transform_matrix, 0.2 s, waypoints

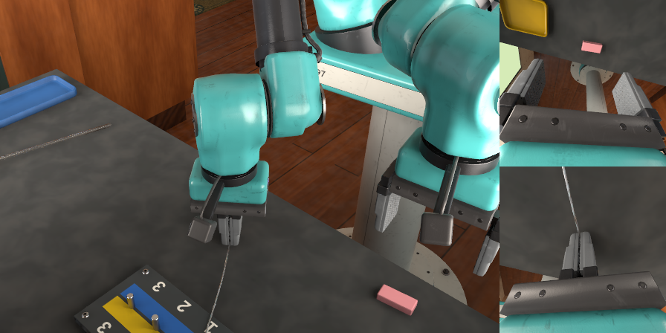R 666 -9 16, -1 0 -100, 49 -87 -1, 0. L 652 245 143, 0 0 -100, 0 -100 0, 94. Camera 1096 326 545, -65 -46 -61, -58 82 0
right matrix: 0.870 0.492 -0.009 0.666 0.492 -0.870 0.001 -0.009 -0.008 -0.006 -1.000 0.016; gripper: 0.000
left matrix: 1.000 -0.001 0.000 0.652 -0.001 -1.000 -0.001 0.245 0.000 0.001 -1.000 0.143; gripper: 0.094

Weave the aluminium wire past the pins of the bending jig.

right matrix: 0.861 0.507 -0.033 0.667 0.507 -0.862 -0.026 -0.010 -0.042 0.006 -0.999 0.025
